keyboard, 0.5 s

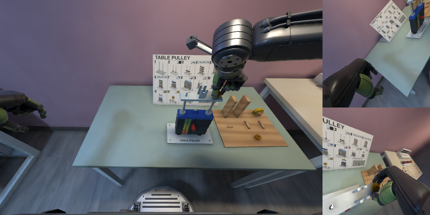R 201 289 324, 0 100 0, 74 0 67, 24, tips 12 27 124, 23 66 125, 6 66 125, -10 40 62, -22 40 55. L -395 308 213, 1 100 0, -43 1 -90, 23, tips 15 -20 125, 15 -74 125, 6 -43 74, -10 -40 66, -21 -39 60. Base. Head 0 49. Camera 584, 0 75 66, 100 0 0

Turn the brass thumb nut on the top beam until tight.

R> d1 q51 j1 z5 thumb 0 -1 0 index 0 1 0 middle 0 1 0 ring 0 0 1 L> d1 x1
